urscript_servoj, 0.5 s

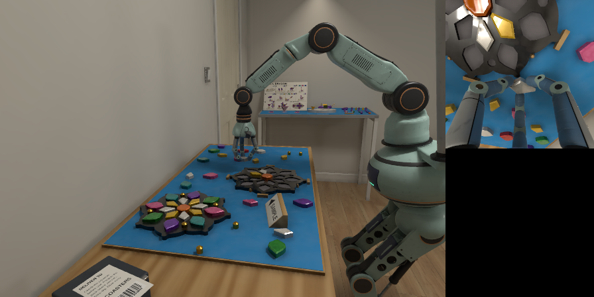R joints -7 40 82 -2 49 16, 560 67 71, 0 0 -100, 99 -15 0, 27, tips 0 -21 147, 19 10 147, -19 11 147. Torso joints 260. Base. Camera 359 1228 433, 24 -94 -26, -97 -24 -3
servoj([-0.1170, 0.7065, 1.4301, -0.0270, 0.8543, 0.2866])
rq_move(207)
set_thumb([0.000, -0.021, 0.147])
set_index([0.019, 0.010, 0.147])
set_middle([-0.019, 0.011, 0.147])
set_torso([0.260])
set_base([0.000, 0.000, 0.0000])

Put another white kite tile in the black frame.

servoj([-0.2764, 0.4989, 1.8742, -0.0783, 0.6339, 0.3590])
rq_move(232)
set_thumb([0.000, -0.019, 0.146])
set_index([0.016, 0.010, 0.146])
set_middle([-0.016, 0.009, 0.146])
set_base([0.000, 0.000, -0.0002])
